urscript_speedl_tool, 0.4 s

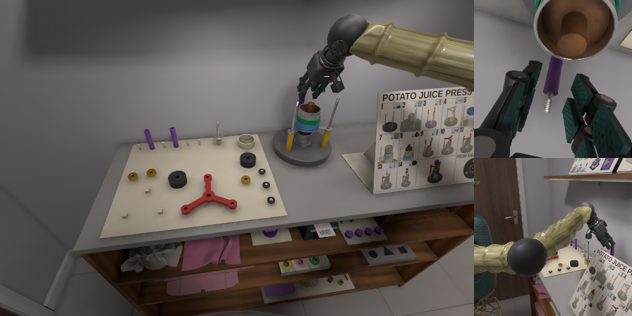R 240 308 699, -8 82 57, -99 -1 -12, 36. Base. Head -3 41. Camera 526, 0 66 75, 100 0 0

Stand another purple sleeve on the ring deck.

speedl(in_tool([-0.024, 0.059, -0.072, 0.00, 0.00, 0.00]), a=5)
rq_move(173)
set_base([0.000, 0.000, 0.000])
set_head([0.00, 0.00])
